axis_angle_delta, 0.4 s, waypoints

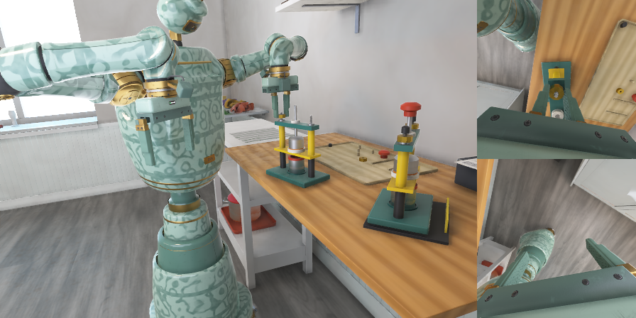R 327 -335 1080, 1 0 -100, 0 -100 0, 110. L 362 144 1090, 1 0 -100, 63 78 0, 27. Base. Camera 811 -784 1241, -54 79 -28, 83 55 -7

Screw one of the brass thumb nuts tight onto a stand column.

right position: 0.0 0.0 0.0; rotation: -0.38 0.92 -0.07 0.6
left position: 0.0 0.0 -0.5; rotation: 0.88 0.38 -0.27 0.1; gripper: 1.7
base: 0.0 0.0 0.0
